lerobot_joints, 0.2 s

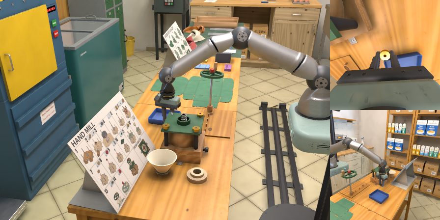R joints 7 61 28 66 -28 60 -55, 696 82 64, 0 1 -100, 97 -23 -1, 27. Torso joints 576. Base. Camera 382 1473 851, 20 -87 -46, -98 -22 -2
{"j1.pos": 7.2, "j2.pos": 61.0, "j3.pos": 27.5, "j4.pos": 65.8, "j5.pos": -27.5, "j6.pos": 59.6, "j7.pos": -54.7, "grip.pos": 24, "t1.pos": 576.3, "forward.pos": 0.0, "left.pos": 0.0, "turn_left.pos": 0.0}

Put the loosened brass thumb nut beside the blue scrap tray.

{"j1.pos": 6.8, "j2.pos": 63.5, "j3.pos": 26.0, "j4.pos": 66.1, "j5.pos": -27.7, "j6.pos": 55.9, "j7.pos": -52.2, "grip.pos": 16, "t1.pos": 576.3, "forward.pos": 0.0, "left.pos": 0.0, "turn_left.pos": 0.0}
